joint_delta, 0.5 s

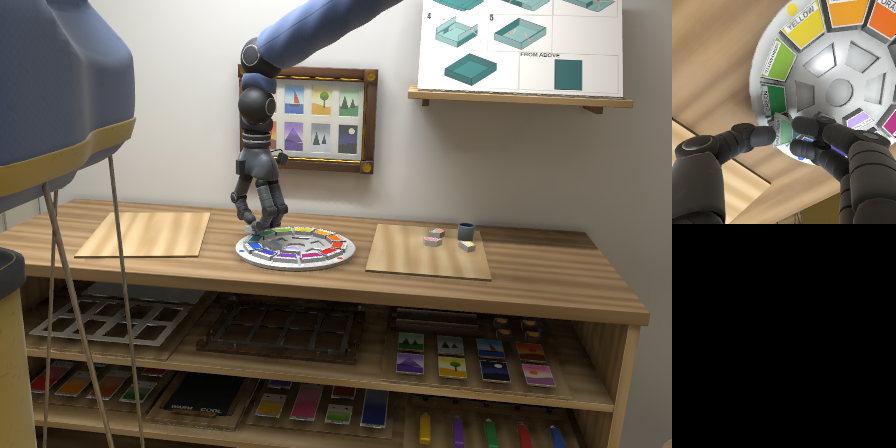R joints 91 42 -121 113 -60 -12 -72, 634 -231 848, 1 1 -100, -63 -78 -1, 16, tips 0 -21 159, 15 18 160, -15 18 160. Torso joints 826. Base. Camera -689 -570 1263, 95 12 -29, 13 -99 3

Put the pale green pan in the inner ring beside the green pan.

R503534484474515506356485t500506497i500495498m500496498 T503 B500500500
